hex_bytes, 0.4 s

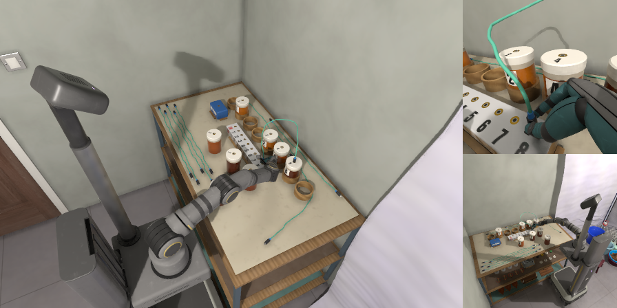R 171 1111 996, -47 65 60, 81 4 59, 4, tips 12 26 105, 13 47 106, 6 38 53. Base. Camera 1187, 0 73 68, 100 0 0

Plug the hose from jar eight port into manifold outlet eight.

7F57FD808800800800FFF7F88617CF8117BA7CA800800800800800800
